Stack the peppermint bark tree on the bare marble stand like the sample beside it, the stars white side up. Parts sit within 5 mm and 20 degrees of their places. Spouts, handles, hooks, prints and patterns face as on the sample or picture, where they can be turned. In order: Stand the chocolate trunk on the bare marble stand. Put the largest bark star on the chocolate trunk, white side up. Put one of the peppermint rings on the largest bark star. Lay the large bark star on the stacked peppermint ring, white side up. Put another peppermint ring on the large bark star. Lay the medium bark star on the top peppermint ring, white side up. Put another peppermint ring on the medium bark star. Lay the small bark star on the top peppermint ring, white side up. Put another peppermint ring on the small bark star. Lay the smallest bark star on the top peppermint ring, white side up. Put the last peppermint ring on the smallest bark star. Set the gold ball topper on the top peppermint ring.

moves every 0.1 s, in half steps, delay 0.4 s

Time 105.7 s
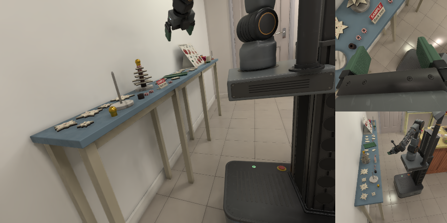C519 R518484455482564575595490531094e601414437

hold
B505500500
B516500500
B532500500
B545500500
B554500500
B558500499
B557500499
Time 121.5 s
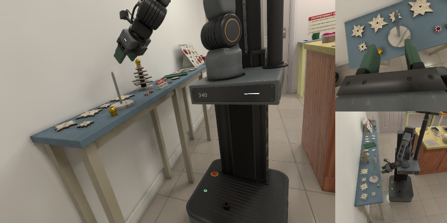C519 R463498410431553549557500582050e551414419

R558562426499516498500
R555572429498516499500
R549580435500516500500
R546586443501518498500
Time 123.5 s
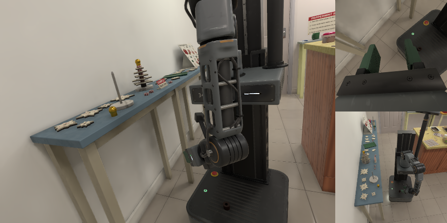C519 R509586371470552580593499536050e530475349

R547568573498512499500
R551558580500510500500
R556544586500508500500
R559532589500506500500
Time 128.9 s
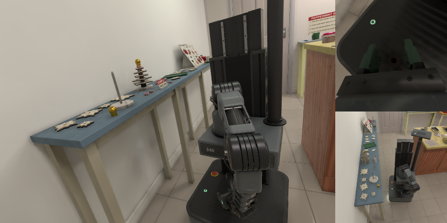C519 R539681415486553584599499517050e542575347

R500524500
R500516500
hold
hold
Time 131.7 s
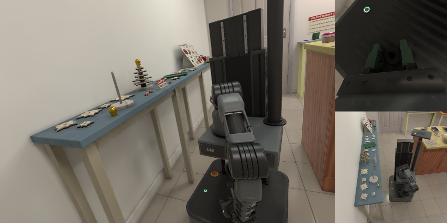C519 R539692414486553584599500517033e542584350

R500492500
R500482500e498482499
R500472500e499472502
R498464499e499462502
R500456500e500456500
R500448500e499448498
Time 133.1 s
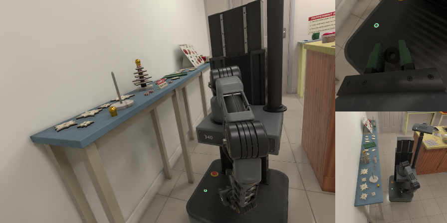C519 R539673414486553584599500517030e542565349

R500462500e500462500
R500462500e500462500
R500462500e500462500
R500462500e500462500
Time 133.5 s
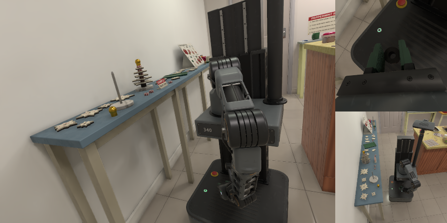C519 R539664414486553584599500517030e542556349

R500462500e500462500
R499462502e499462502
R499458502e500458500
R500460500e500460500
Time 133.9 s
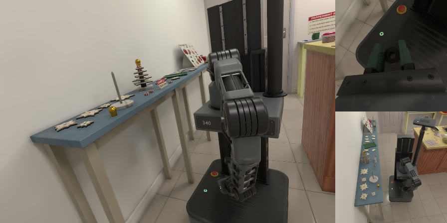C519 R539656414486553584599500517030e542548349

R501462498e500462500
R500462500e500462500
R500460500e500460500
R500462500e499462502
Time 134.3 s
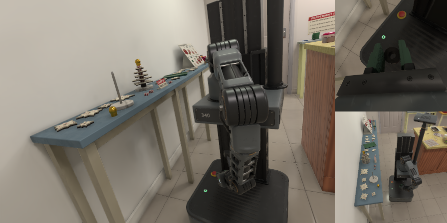C519 R539649414486553584599500517030e542540349

R500460500e499458502
R499460502e499458502
R500466500e499464502
R500474500e501474502
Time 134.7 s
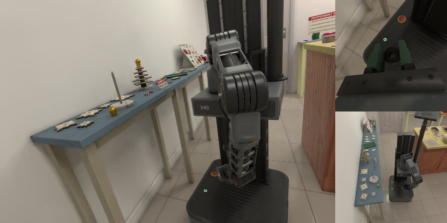C519 R539639414486553584599500517030e542532349

R500484500e499484502
hold
R500498500
hold
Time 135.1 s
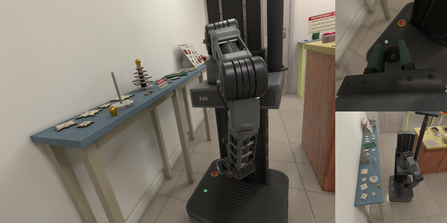C519 R539632414486553584599500517030e542524350

hold
R490496484
R477492466
R459484442500498500500
R448476424
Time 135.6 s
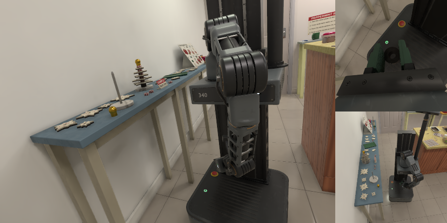C519 R539630414486553584599500517030e542522350

R444466416500496500500
R445456419500494500500
R448444422500492500500
R450434424500490500500
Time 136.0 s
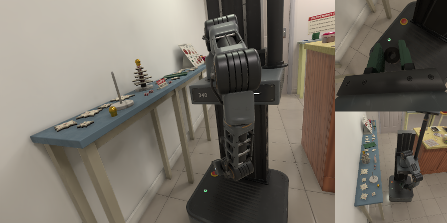C519 R534628407485553584598500517030e538519350

R456428432500490500500
R458420439502488501500
R462412447502488501500
R464406452500486500500
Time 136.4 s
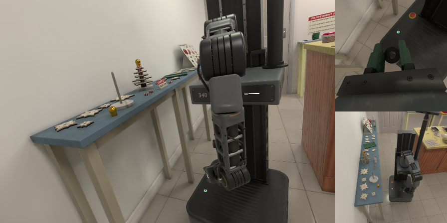C519 R522619390483553583598499521030e531508348

R468402461500486500500
R470398468501486502500
R472396475501484502500
R472396481502484501500
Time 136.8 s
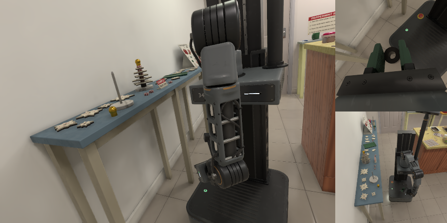C519 R513603377476553581596499529030e529492347

R472396487500484500500
R473394494500484500500
R475394499502484501500
R474394505502484501500
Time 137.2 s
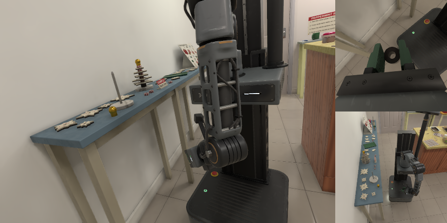C519 R507581369467553578592500539030e530473350

R471394512502482501500
R469394520502482501500
R467398526500484500500
R466402529500484500500
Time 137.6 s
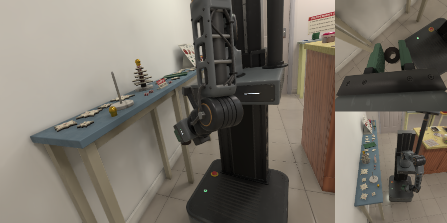C519 R501559368458553574587500549030e532453358

R464404537502484501500
R461406545502482501500
R457414552501482502500
R454418557499484502500
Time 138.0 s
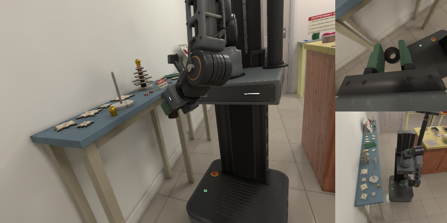C519 R495537371450554568580499560030e535435373

R450426560500486500500
R447434565502486501500
R443442572502486501500
R440450576502486501500
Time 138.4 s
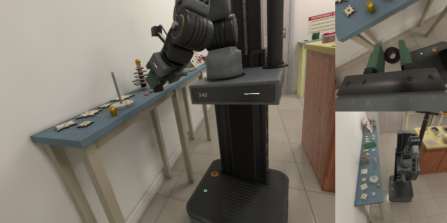C519 R486518381441553561572499570030e539421393

R436458579499488502500
R434466580499488502500
R430474579500490500500
R428482579502492501500
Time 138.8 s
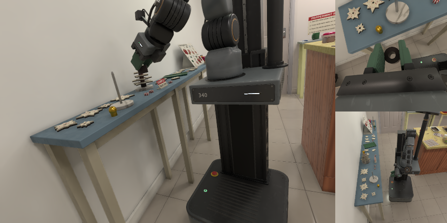C519 R477505392436554555565499576030e546415411

R426492580502492501500
R424498579500494500500
R423504575499496502500
R426508565
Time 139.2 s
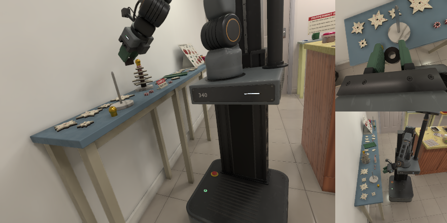C519 R462496411431554548557499582030e552414420

R446510546
R467506528
R484504512
hold
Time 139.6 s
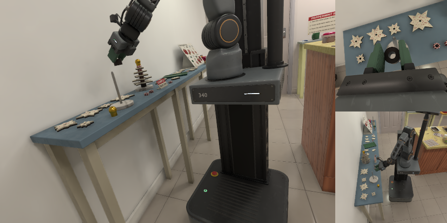C519 R447495428429553545553499585030e546415420

hold
hold
R498502499
R496506499
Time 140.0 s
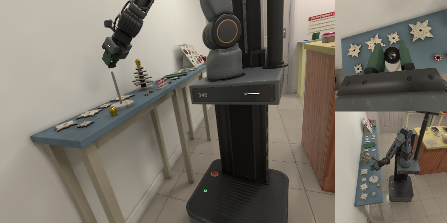C519 R439497435428553545553499585030e539416420

R496508499
R494510498
R494510498
R494510498501498498500
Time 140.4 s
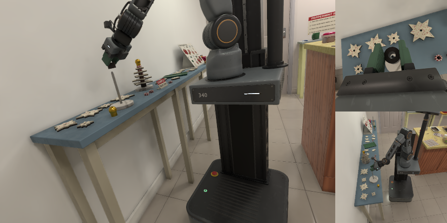C519 R438497435428553545553500585030e539416420

R496510499
R500514500500500500500
R500516500
R500516500
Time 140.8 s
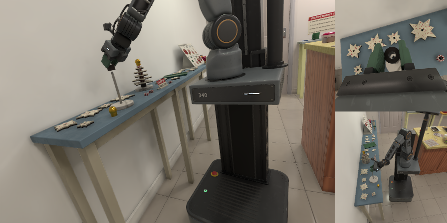C519 R437499435428553545553499585030e536416420

R500520500
R500530500
R500542500
R500554500
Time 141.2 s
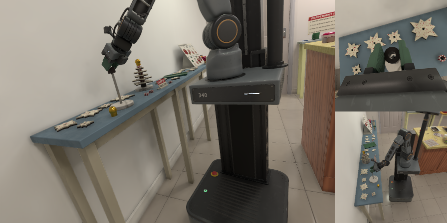C519 R437502434428554545553499585030e534417419

R500558500
R500554500
R502546499
R502536499
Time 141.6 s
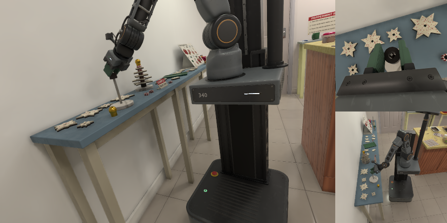C519 R437508435428553545553499585030e529418419

R500526500
R500518500
R500510500
hold
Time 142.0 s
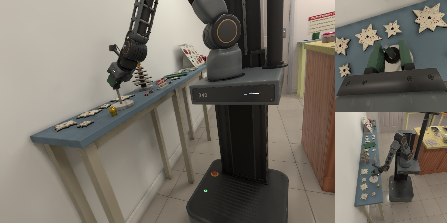C519 R437520434428553545553499585030e520422418

hold
hold
R500510500
R500528500
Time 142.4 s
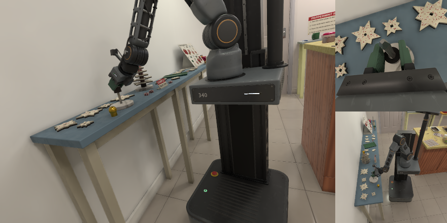C519 R437523434428553545553499585030e517424417

R500542500
R500546500
R500542500
R500536500
R500526500
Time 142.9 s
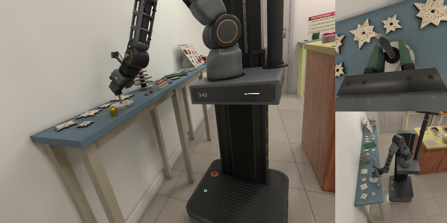C519 R437527434428554545553499585030e514425417

R500516500
R500508500
hold
hold
